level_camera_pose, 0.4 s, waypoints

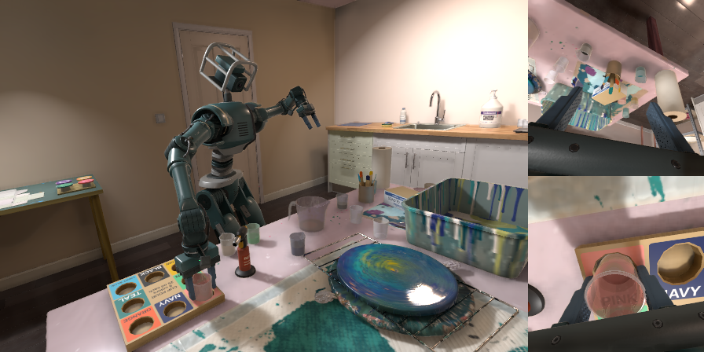R -207 500 660, 0 100 1, -74 1 -67, 55. L 265 150 1512, 40 86 -31, 61 0 79, 87. Base. Camera 539, -2 26 96, 100 7 0
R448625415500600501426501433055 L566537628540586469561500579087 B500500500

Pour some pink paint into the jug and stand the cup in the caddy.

R448625415500600501426501433070
